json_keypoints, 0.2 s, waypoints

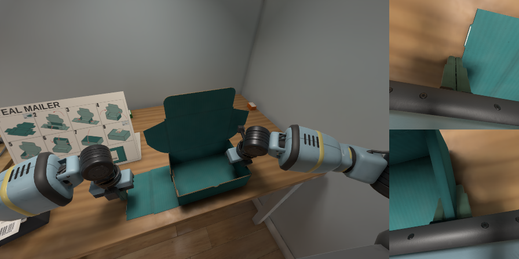R 524 -225 823, 33 5 -94, 16 -99 1, 9. L 441 212 812, 0 0 -100, 16 -99 0, 0. Base. Head -8 42. Camera 191 -10 1328, 74 -10 -67, -14 -99 0
{"right": {"points": [484.1, -231.0, 936.3, 521.8, -210.9, 823.2, 526.4, -239.6, 823.4]}, "left": {"points": [440.2, 211.1, 932.1, 442.3, 201.8, 812.0, 439.0, 221.5, 812.1]}, "base": [0.0, 0.0, 0.000], "head": [-0.138, 0.733]}

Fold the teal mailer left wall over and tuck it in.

{"right": {"points": [478.7, -231.7, 919.0, 517.7, -213.6, 806.2, 521.7, -240.1, 806.5]}, "left": {"points": [440.2, 210.5, 931.0, 441.9, 196.2, 811.2, 437.9, 221.1, 810.9]}, "base": [-0.2, 0.0, 0.000], "head": [-0.140, 0.733]}
